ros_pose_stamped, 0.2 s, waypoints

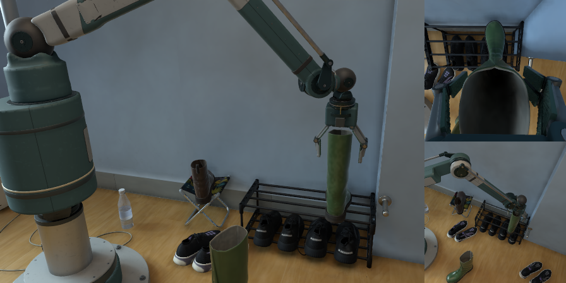R 1041 -233 460, 7 7 -99, 70 -71 0, 140. Camera 133 -1258 1002, 33 88 -33, 93 -37 -6
pose: {position: {x: 1.0406, y: -0.2329, z: 0.4600}, orientation: {x: -0.924, y: -0.379, z: -0.047, w: 0.021}}
gripper: {position: 0.1402}

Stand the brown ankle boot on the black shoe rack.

pose: {position: {x: 1.0410, y: -0.2323, z: 0.4644}, orientation: {x: -0.925, y: -0.377, z: -0.044, w: 0.022}}
